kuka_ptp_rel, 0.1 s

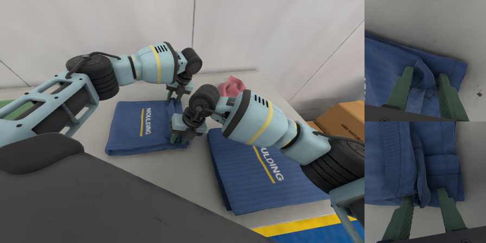R joints 104 3 -83 89 -94 79 55, 413 130 835, -18 32 -93, 45 -81 -37, 34. L joints 116 23 -93 65 78 -103 -109, 609 245 836, -12 35 -93, 46 -81 -37, 34. Torso joints 361. Base. Head 22 52. Camera 200 28 1255, 57 23 -79, 37 -93 0

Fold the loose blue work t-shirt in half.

R: PTP_REL {A1 0.50, A2 -0.25, A3 -0.25, A4 -0.54, A5 0.01, A6 0.64, A7 -0.07}
L: PTP_REL {A1 -0.09, A2 0.46, A3 0.41, A4 1.13, A5 -0.09, A6 0.66, A7 0.81}
